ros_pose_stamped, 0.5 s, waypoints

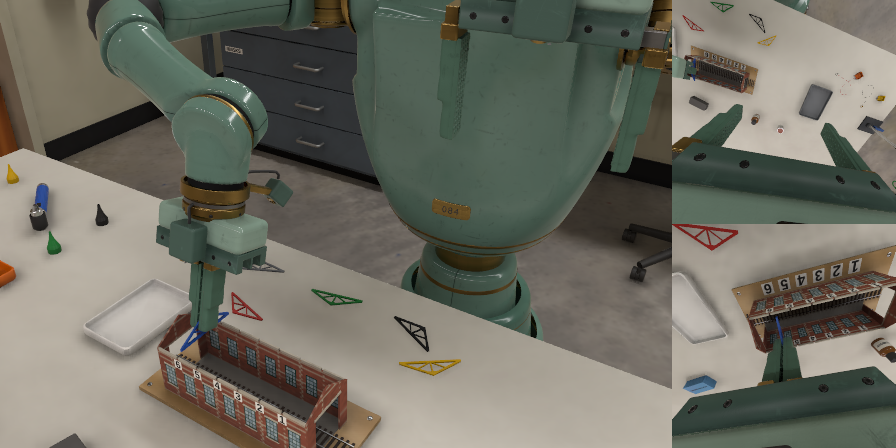R 566 -144 102, 27 -1 -96, 10 99 1, 1. L 542 161 366, 0 0 -100, 0 100 0, 110. Camera 984 230 550, -76 -39 -52, -46 89 0
right_pose: {position: {x: 0.5661, y: -0.1438, z: 0.1024}, orientation: {x: 0.050, y: 0.989, z: -0.001, w: 0.138}}
right_gripper: {position: 0.0012}
left_pose: {position: {x: 0.5423, y: 0.1606, z: 0.3656}, orientation: {x: 0.000, y: -1.000, z: 0.000, w: 0.001}}
left_gripper: {position: 0.1100}

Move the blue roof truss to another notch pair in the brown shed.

right_pose: {position: {x: 0.5656, y: -0.1535, z: 0.1006}, orientation: {x: 0.053, y: 0.989, z: -0.005, w: 0.136}}
right_gripper: {position: 0.0000}
left_pose: {position: {x: 0.5424, y: 0.1609, z: 0.3655}, orientation: {x: 0.000, y: -1.000, z: 0.000, w: 0.000}}
